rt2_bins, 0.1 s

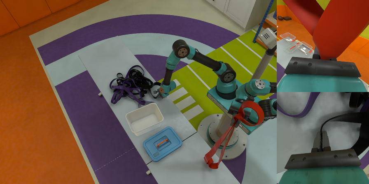R 499 -484 28, 42 -31 -85, -12 -95 29, 4. L 561 226 761, 90 44 -4, 44 -90 0, 11. Camera 1119 397 1805, -24 -49 -84, -82 57 -10

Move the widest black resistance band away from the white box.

0 130 126 138 127 127 128 255 128 128 128 128 128 128 237
